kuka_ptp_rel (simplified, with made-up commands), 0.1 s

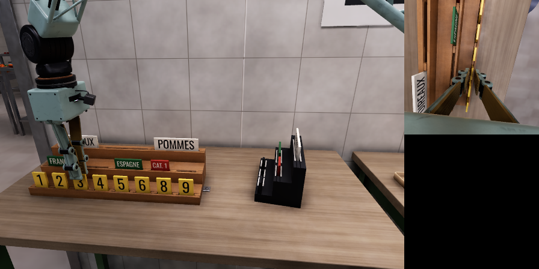R joints -46 48 88 0 44 -26, 629 625 88, -1 -1 -100, -95 30 0, 16. Torso joints 155. Base. Camera -74 387 455, 91 -16 -38, -18 -98 -2

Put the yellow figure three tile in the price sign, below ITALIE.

PTP_REL {A1 -0.02, A2 0.13, A3 0.10, A4 0.00, A5 -0.24, A6 0.02}
